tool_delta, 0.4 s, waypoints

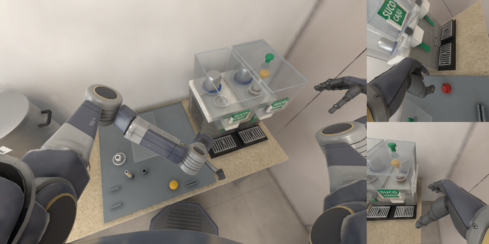R 545 464 405, -50 87 1, 2 0 100, 96, tips 15 -12 123, 21 106 124, 4 106 125, -13 107 122, -28 104 102. L 80 656 275, -13 98 16, -60 5 -80, 18, tips 15 -24 124, 15 -70 126, 6 -43 75, -10 -40 66, -21 -39 59. Base. Head 6 57. Camera 820, 0 84 54, 100 0 0

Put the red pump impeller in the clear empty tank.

R500500500 L481504611488528478501t500500500i500499500m500500500r500500500l500500500 B500500500
